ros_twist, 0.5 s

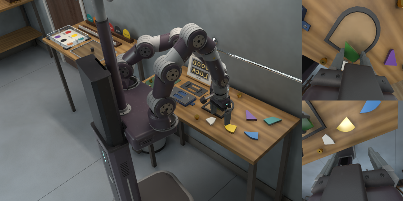R 350 -221 135, 0 0 -100, 0 -100 0, 94. L 466 -62 54, -1 1 -100, 69 -72 -2, 50. Base. Camera -429 -1226 1226, 32 73 -60, 87 -48 -13

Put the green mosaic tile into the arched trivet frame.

right_twist: {linear: {x: 0.000, y: 0.000, z: 0.000}, angular: {x: 0.00, y: 0.00, z: 0.00}}
right_gripper: {position: 0.094}
left_twist: {linear: {x: 0.000, y: -0.018, z: -0.012}, angular: {x: 0.00, y: 0.01, z: 0.04}}
left_gripper: {position: 0.040}
cmd_vel: {linear: {x: 0.000, y: 0.000}, angular: {z: 0.000}}
